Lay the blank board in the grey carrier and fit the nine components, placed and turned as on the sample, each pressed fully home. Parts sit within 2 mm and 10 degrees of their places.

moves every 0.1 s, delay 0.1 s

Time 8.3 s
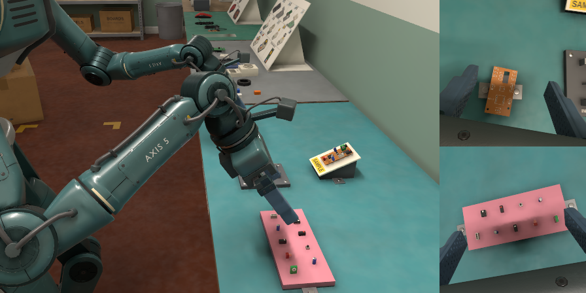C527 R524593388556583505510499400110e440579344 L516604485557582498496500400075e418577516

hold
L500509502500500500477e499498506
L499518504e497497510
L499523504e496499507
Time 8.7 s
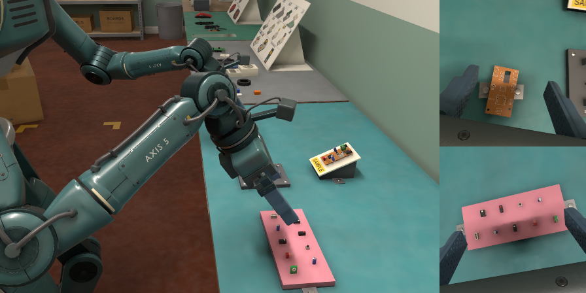C527 R524593388556583505510500400110e440579344 L516608486557582498496500400065e418576518

L499523503
L500521502500499500500
L500517501
L500509500
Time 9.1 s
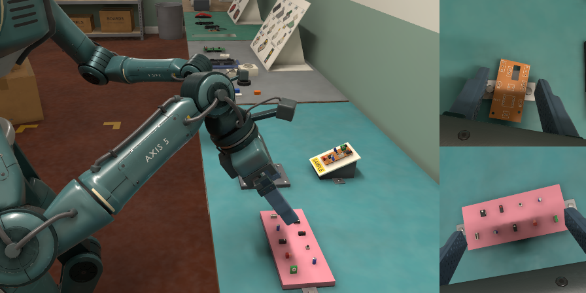C527 R524593388556583505510500400110e440579344 L516617487557582498497500400052e416577517

hold
L500500500
L500500500500500500460
L500500500500500500460
L500500500500500500460
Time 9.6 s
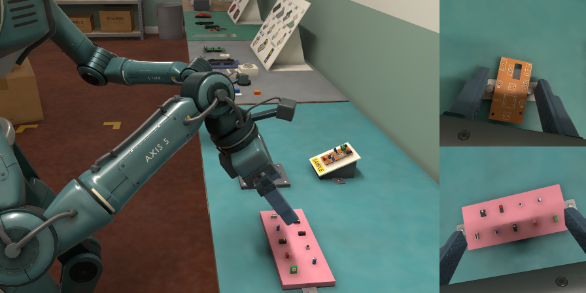C527 R524593388556583505510500400110e440579344 L516618487557582498497500400045e416577517

L500500500500500500460
hold
hold
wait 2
L500491500
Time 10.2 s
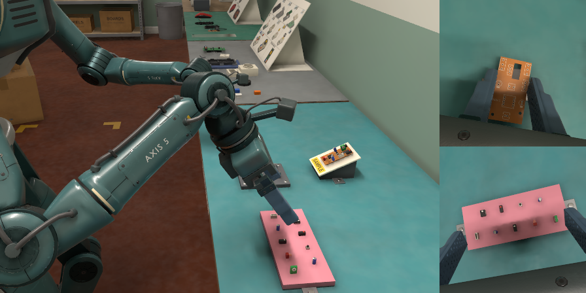C527 R524593388556583505510500400110e440579344 L516618487557582498497500400035e416577517

L500482498
L502477491500499500500
L504478481500497500500e517490499
L507486467500496501500e527485496
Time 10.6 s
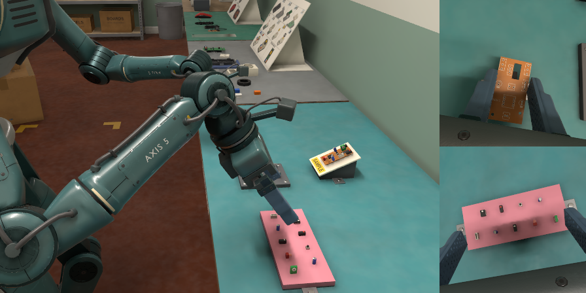C527 R524593388556583505510500400110e440579344 L516611485557582498498500400035e418576517

L510495458500496501500e532483488
L511499452500496500500e534482481
L511499452500496500500e533480477
L510501455500496500500e530481475
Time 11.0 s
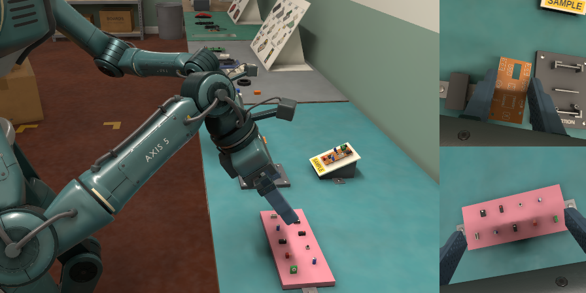C527 R524593388556583505510500400110e439579344 L521608465557582503505500400035e434567510

L509504461500497500500e525483475
L506509475500498500500e516488483
L502512488499499500500e508493492
L500509496e503497498
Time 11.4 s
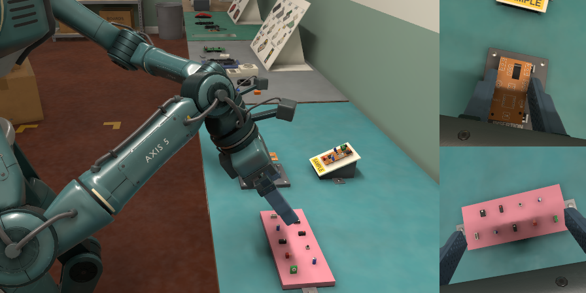C527 R524593388556583505510500400110e440579344 L525610452557582506510501400035e442561502

L500503499e501498500
hold
hold
L501504500500499500500
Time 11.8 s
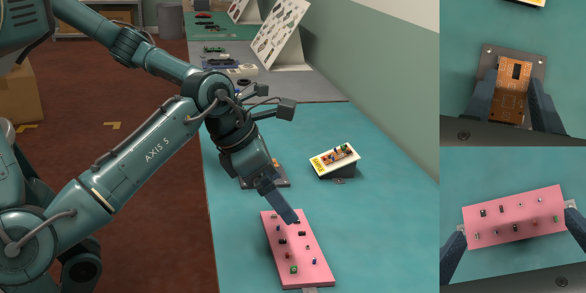C527 R524593388556583505510500400110e439579344 L525612451557582505510500400035e443561502

L501507499e503498498
L500507498e504496499
L500506499e503496500
L500506500e503496500
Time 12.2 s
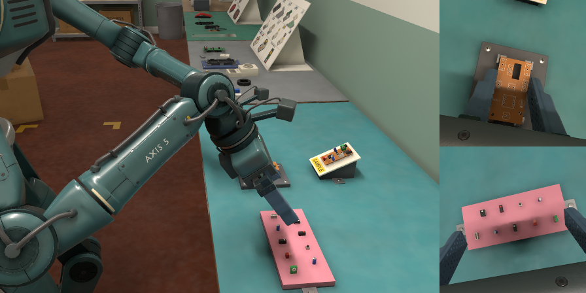C527 R524593388556583505510500400110e439579344 L525615451557582506511500401035e444559502

L500505500e503496500
hold
hold
L500501500500500500515
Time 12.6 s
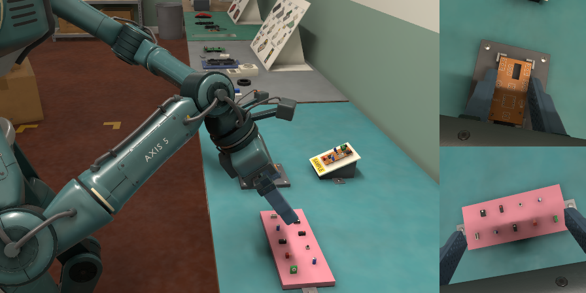C527 R524593388556583505510500400110e439579344 L525616451557582506511500401035e444558502

Le503496502
hold
hold
hold
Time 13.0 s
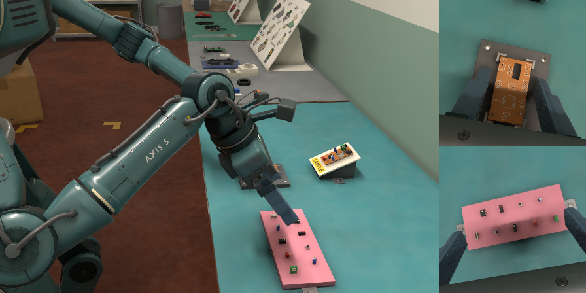C527 R524593388556583505510500400110e440579344 L525616451557582506511500401050e445557502

hold
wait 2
R502502503500500500460 L499490500e505491504
R504505507500500500460 L498480502e508483510
R507507510500500500460 L494471512e504483522
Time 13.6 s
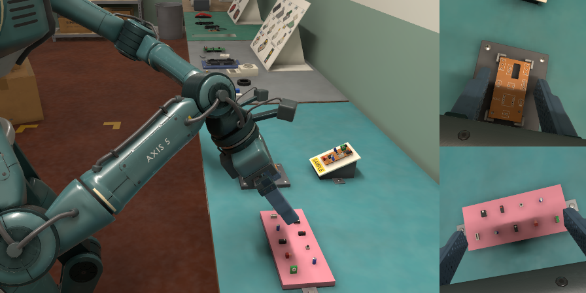C527 R525594389555583505510500400099e440579345 L525611451557582506511500401050e447554504

R510509513500500500460 L488469523500501500500
R512511516500499499460 L482475535500503500500
R513513518500499499460 L477483542500503500500
R513513518500500500460 L475487546500503500500
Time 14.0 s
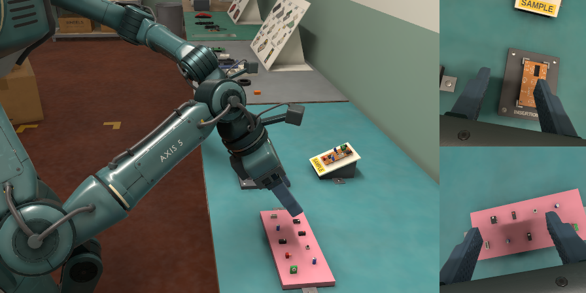C527 R530599396556583506511500401063e443580350 L517600465558581504508500400050e442549522

R513513518501500500460 L475488546500504500500
R511514515500500500466 L475488546500504500500
R509515512e502502514 L475488546500503500500e466483542
R506515508 L475489544500503500500
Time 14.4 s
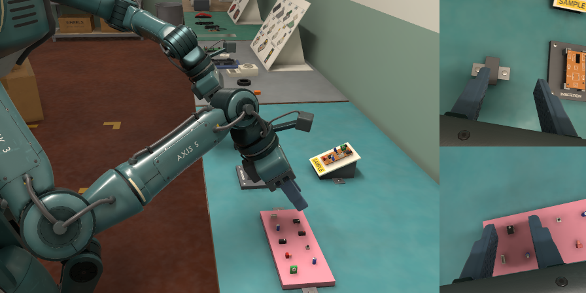C527 R535605403556583506510500401027e446580357 L506595485559581501502500400050e427544542

R504515506 L477489541501504500500
R502512503 L482491532501503500500
R501509501 L489494522500502500500
R500506500 L494498511
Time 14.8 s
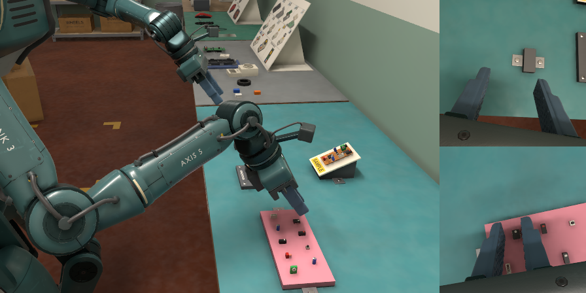C527 R536611405556583506511500401020e446581359 L498591499559581499498500400050e414538553

L498499504500501500500
hold
hold
R500506500
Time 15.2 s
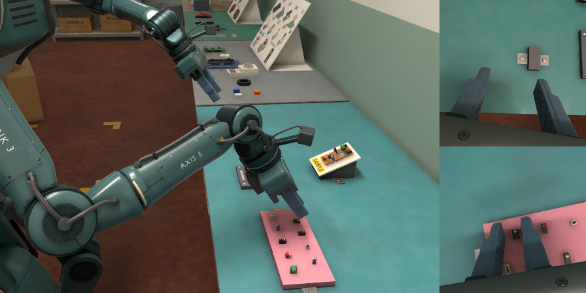C527 R536611405556583506511500401020e446581359 L497590500559581498497500400050e413537554

R500512500
R500513501
R500509500501499499500
R500505500
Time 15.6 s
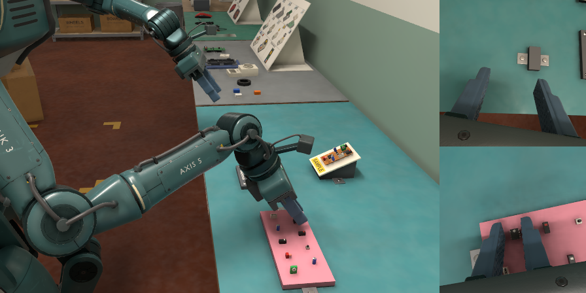C527 R536616405556583506511500401020e445582359 L497590500559581498497500400050e413537554

R500502500500500500500
hold
hold
R500500500500500500480
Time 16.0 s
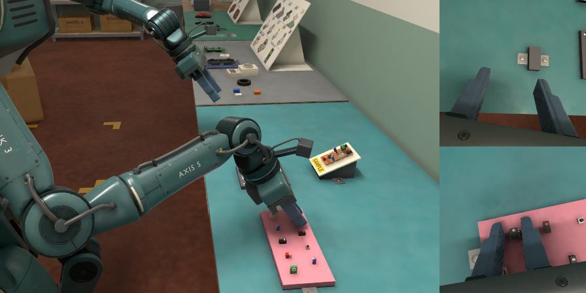C527 R536617405556583506511500401020e444582359 L497590500559581498497500400050e413537554

hold
hold
hold
hold
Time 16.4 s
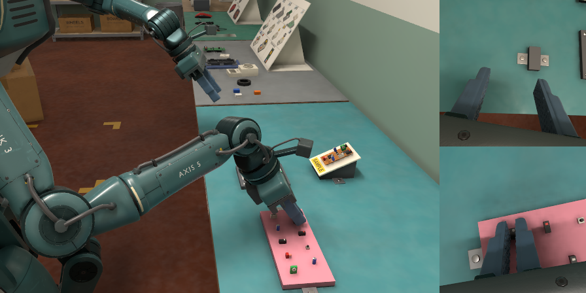C527 R536617405556583506511500401008e444582359 L497590500559581498497500400050e413537554

hold
R500493500
R500485501
R497478508
R493478518e504501513
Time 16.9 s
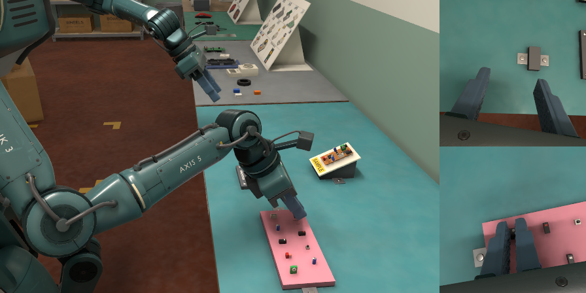C527 R535611406556583507511500401008e446581359 L497590500559581498497500400050e413537553

R489486532
R486495542
R484499547
R483501548e499503533
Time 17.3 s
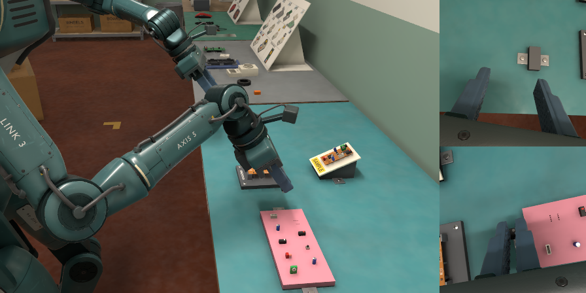C527 R529607423556583506511500401008e447582370 L497591500559581498497500400050e413537554

R483501548e498502534
R484500546e498499532
R486501540e498498528
R488504533
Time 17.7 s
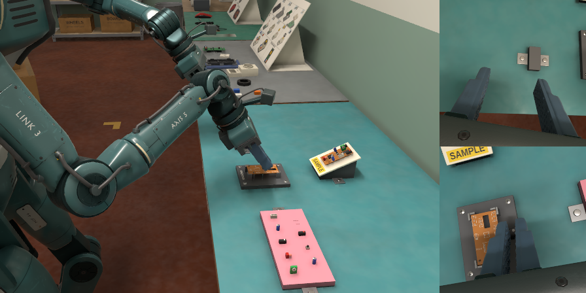C527 R523607441556583506511500401008e446583381 L497590500559581498497500400050e413537554

R493509520
R497512508
R499509502
hold
